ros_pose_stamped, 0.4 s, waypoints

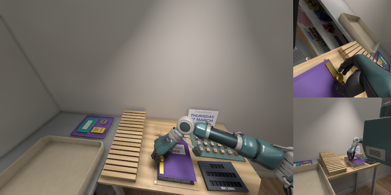R 391 -81 76, 1 -1 -100, -31 95 -1, 30, tips 15 25 124, 24 69 125, 6 69 125, -10 40 65, -21 40 58. Base. Camera 142 -4 608, 84 0 -55, 0 -100 0
pose: {position: {x: 0.3909, y: -0.0813, z: 0.0756}, orientation: {x: -0.158, y: 0.987, z: -0.003, w: 0.005}}
gripper: {position: 0.0297}
thumb: {thumb_x: 0.0147, thumb_y: 0.0247, thumb_z: 0.1244}
index: {index_x: 0.0241, index_y: 0.0695, index_z: 0.1254}
middle: {middle_x: 0.0062, middle_y: 0.0694, middle_z: 0.1253}
ring: {ring_x: -0.0098, ring_y: 0.0400, ring_z: 0.0646}
little: {little_x: -0.0215, little_y: 0.0398, little_z: 0.0581}
base: {forward: 0.0000, left: 0.0000, turn_left: 0.000}

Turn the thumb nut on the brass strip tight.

pose: {position: {x: 0.3890, y: -0.0792, z: 0.0756}, orientation: {x: -0.606, y: 0.796, z: -0.003, w: 0.002}}
gripper: {position: 0.0259}
thumb: {thumb_x: 0.0147, thumb_y: 0.0277, thumb_z: 0.1244}
index: {index_x: 0.0242, index_y: 0.0665, index_z: 0.1254}
middle: {middle_x: 0.0063, middle_y: 0.0664, middle_z: 0.1253}
ring: {ring_x: -0.0099, ring_y: 0.0401, ring_z: 0.0654}
little: {little_x: -0.0213, little_y: 0.0388, little_z: 0.0593}
